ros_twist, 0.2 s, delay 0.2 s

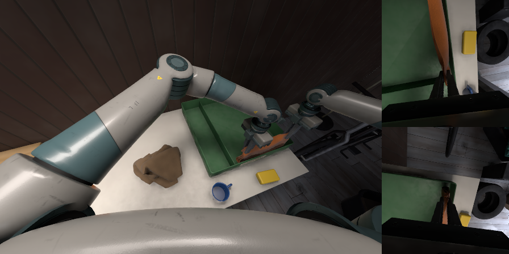R 486 -516 140, -11 -4 -99, -94 -33 11, 11. L 404 -281 138, -11 -3 -99, -94 -33 11, 10. Base. Head 0 54. Camera 128 -5 725, 58 0 -82, 0 -100 0

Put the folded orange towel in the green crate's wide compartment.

right_twist: {linear: {x: 0.075, y: 0.031, z: -0.076}, angular: {x: -0.02, y: 0.07, z: 0.02}}
right_gripper: {position: 0.006}
left_twist: {linear: {x: 0.072, y: 0.027, z: -0.081}, angular: {x: -0.02, y: 0.07, z: 0.03}}
left_gripper: {position: 0.005}
cmd_vel: {linear: {x: 0.000, y: 0.000}, angular: {z: 0.00}}
head: {pan: 0.00, tilt: 0.00}
